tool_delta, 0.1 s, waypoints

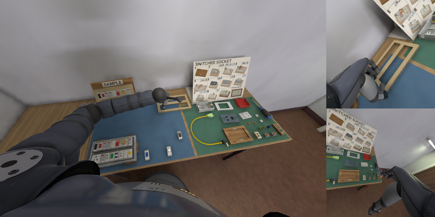R 529 305 120, 0 100 0, 46 0 89, 96, tips 15 -12 123, 21 106 124, 4 106 125, -13 107 122, -28 104 102. L 15 574 463, -1 100 0, -21 -1 -98, 18, tips 17 -24 106, 17 -70 107, 6 -44 75, -10 -40 66, -21 -39 60. Base. Camera 656, 0 80 60, 100 0 0

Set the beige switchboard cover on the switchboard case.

R500499500500500500500 L500500500500500500500t500500500i500499500m499500500r501500500l500500499 B506500477
